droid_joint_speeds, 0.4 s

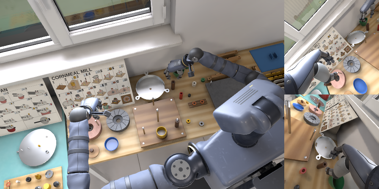R joints 44 26 -45 91 56 -70 -13, 573 -72 136, 0 0 -100, 58 81 0, 36, tips 15 21 124, 24 72 125, 6 72 125, -10 41 66, -21 39 59. L joints 98 84 -94 107 95 -56 -5, 503 390 297, 0 0 -100, -89 46 0, 33, tips 15 -23 124, 24 -71 125, 6 -72 125, -10 -40 66, -21 -39 59. Torso joints 749. Base. Camera -47 341 1307, 46 -15 -88, -47 -88 -9

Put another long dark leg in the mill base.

[-0.04, -0.02, -0.02, -0.12, 0.02, 0.09, -0.12, 0.63, 0.000, 0.000, 0.000, 0.000, 0.000, 0.000, 0.000, 0.000, 0.000, 0.000, 0.000, 0.000, 0.000, 0.000, 0.000, -0.26, -0.14, -0.09, -0.52, -0.21, 0.34, 0.24, 0.63, 0.000, 0.000, 0.000, 0.000, -0.003, 0.000, 0.000, 0.000, 0.000, 0.000, 0.000, 0.000, 0.000, 0.000, 0.000, 0.000, 0.000, 0.000, 0.000]
